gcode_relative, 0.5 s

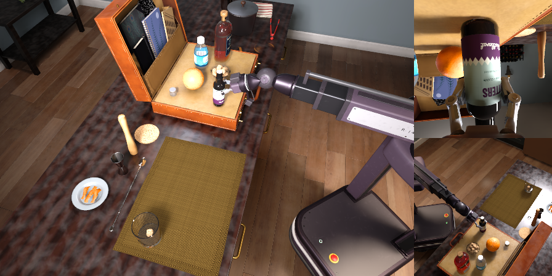R 542 -602 145, 70 -58 -42, 64 77 1, 45. Camera 960 118 895, -28 -55 -79, -88 47 -1

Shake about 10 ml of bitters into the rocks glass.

G91 G1 X0.0 Y0.0 Z0.0 A0.0 B0.0 C0.0 S35.1
